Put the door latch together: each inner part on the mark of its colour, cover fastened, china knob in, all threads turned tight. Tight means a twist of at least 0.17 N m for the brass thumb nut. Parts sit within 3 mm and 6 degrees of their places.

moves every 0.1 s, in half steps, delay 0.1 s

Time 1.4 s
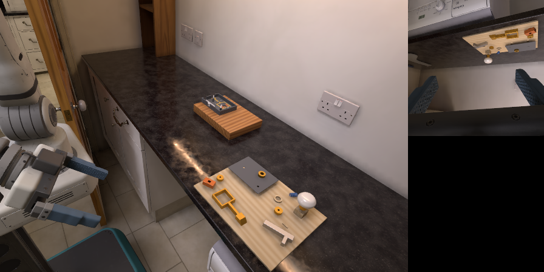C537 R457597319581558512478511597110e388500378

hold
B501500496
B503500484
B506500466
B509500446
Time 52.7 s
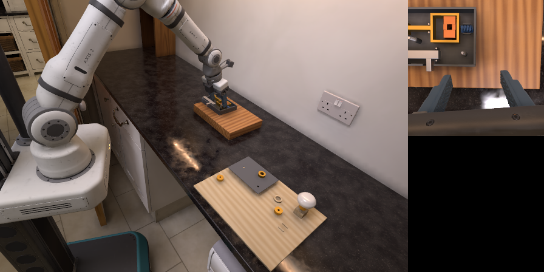C537 R526632479525594522566500425063e451522423

R538496401500490500500
R540498402498490499500
R540500402498490499500
R540500402500490500500
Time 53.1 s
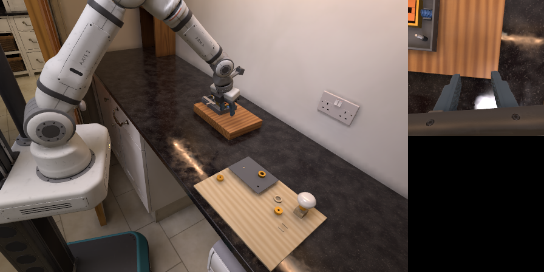C537 R534632458523594524572500430042e454519413

R538500401500490500500
R540500402498490499500
R539502403498490499500
R540502402500490500500
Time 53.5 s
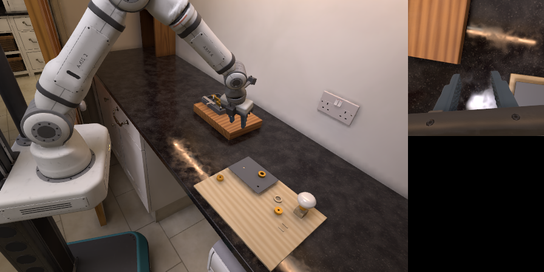C537 R542632437522594525576500436042e458519403

R540504402500488500500
R540506402500488500500
R539508403498490499500
R537510403498490499500
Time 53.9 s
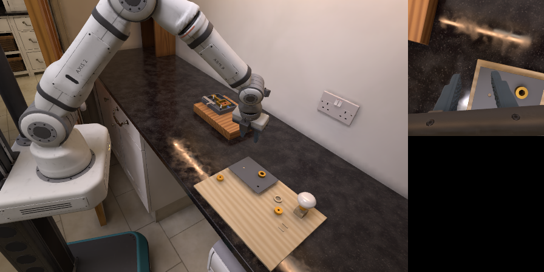C537 R550633416519594528582500442042e464522393

R538514405500490500500
R535532417500492500500
R527548433500494500500
R516550457
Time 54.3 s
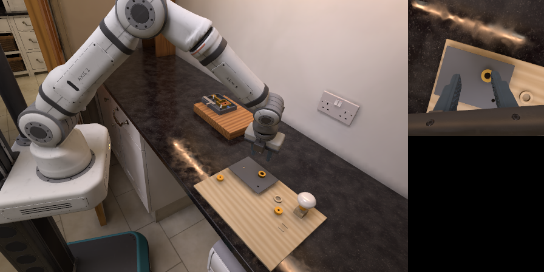C537 R558638397517594529585500448042e471528384

R508540477
R503522493
hold
hold
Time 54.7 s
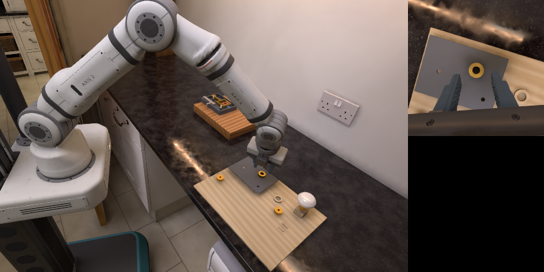C537 R560645393517594529586500449042e476533381

hold
R500500500
R500502500
R503514504
R505528509500498500500
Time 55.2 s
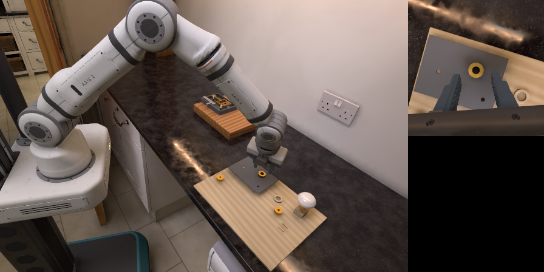C537 R560646393517594529586500448042e476533381

R506534512
R506532512
R505526509
R504520506
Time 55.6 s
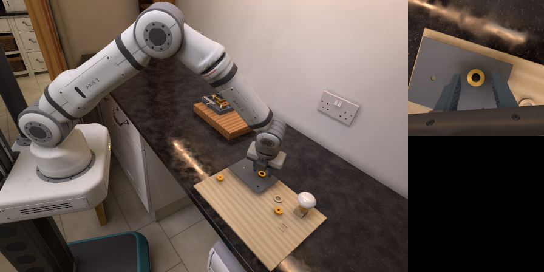C537 R561652395517594529586500449042e479537381

R503512504
hold
hold
R500498500501500498460
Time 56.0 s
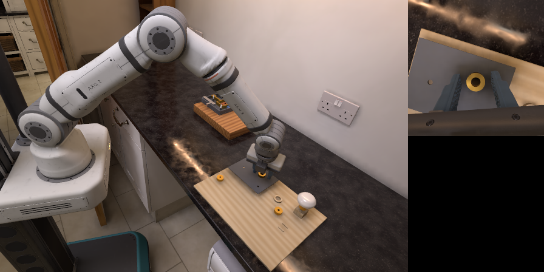C537 R561655396517594529586500449042e481539382

R500500500501500498460
R498500499500500500460
R498500499500500500463
hold
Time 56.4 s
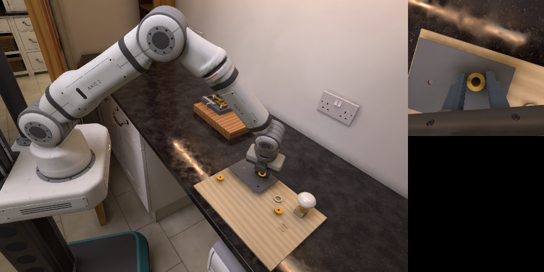C537 R561655396517594529586500449024e480539382

hold
hold
hold
R499472502
R500444504
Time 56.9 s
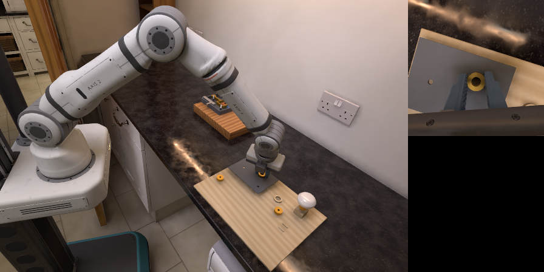C537 R561654396517594529586500449024e480539382

R498418510
R495410515
R490416535
R483430558
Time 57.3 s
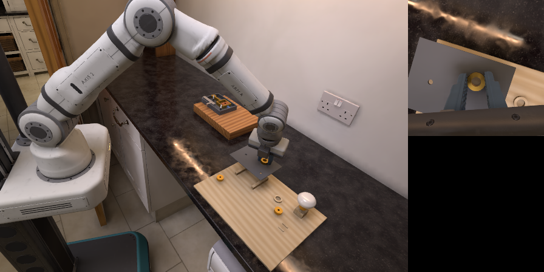C537 R561638398518594529586499449024e474531383

R476454584
R473474600499502502500
R470486605
R472490606
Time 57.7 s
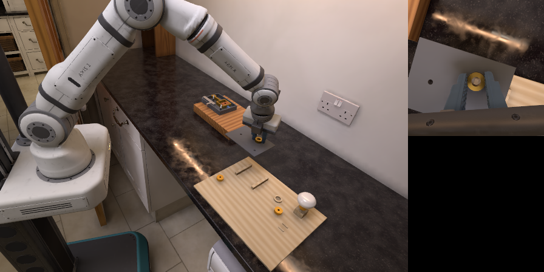C537 R556630417518594528586499448024e468525391

R470492605
R470492605
R470494605
R470496605502502501500
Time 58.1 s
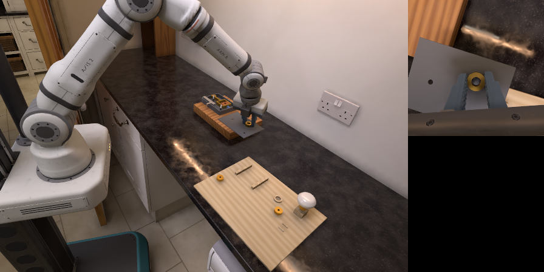C537 R550629439518594528586499448024e464524401

R472496606
R472496606
R470498605
R470500605
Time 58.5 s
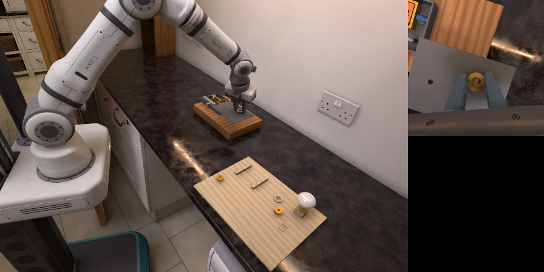C537 R545629462518594528585500447024e462525411

R472502606
R472502606
R470504605500502500500
R469506603
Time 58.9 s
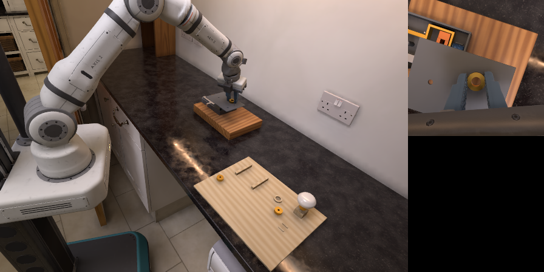C537 R539630484518594528585500447024e460528422

R472508602
R475510594
R481514568503500499500
R487516541
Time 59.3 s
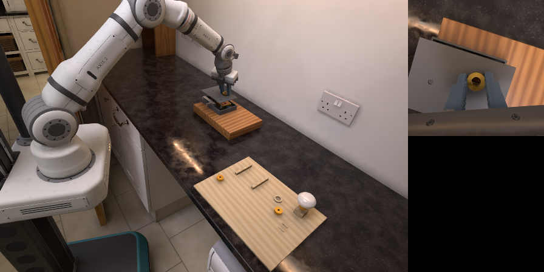C537 R534633505518594528584499446024e459535434

R494510517502500501500
R497504507
hold
hold
